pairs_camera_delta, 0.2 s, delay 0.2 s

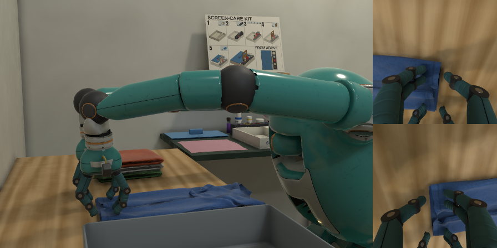R -221 178 1049, 10 99 8, 95 -12 29, 34, tips 0 -26 145, 12 25 147, -12 25 147. L -186 192 941, 3 97 25, -95 10 -29, 34, tips 0 26 145, 12 -25 146, -12 -25 147. Base. Camera 357, 0 -99 -14

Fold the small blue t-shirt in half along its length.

R: position x=+0 y=+12 z=+3 rotation rx=+0.2 ry=+0.0 rz=+0.2 grip=-1 thumb thumb_x=+0 thumb_y=+0 thumb_z=+0 index index_x=+0 index_y=+0 index_z=+0 middle middle_x=+0 middle_y=+0 middle_z=+0 | L: position x=+1 y=+13 z=+2 rotation rx=-0.1 ry=+0.1 rz=+0.0 grip=+1 thumb thumb_x=+0 thumb_y=+0 thumb_z=+1 index index_x=+0 index_y=+0 index_z=+0 middle middle_x=+0 middle_y=+0 middle_z=+0
